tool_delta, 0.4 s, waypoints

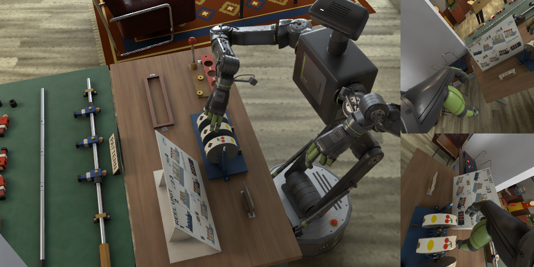R 8 1312 1134, -18 98 3, -26 -2 -97, 71, tips 15 4 124, 24 89 125, 6 90 125, -10 40 66, -21 39 60. L 319 1110 800, -1 100 0, 94 1 34, 74, tips 15 -2 124, 24 -89 125, 6 -93 125, -10 -40 67, -21 -39 59. Base. Camera 2392, -3 77 63, 100 4 0

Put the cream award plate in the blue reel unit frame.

R460406505503508522501t500499500i500500500m500500500r500500500l500500500 L527468557504500503463t500481500i500520500m500520500r500500499l499500501 B500500500
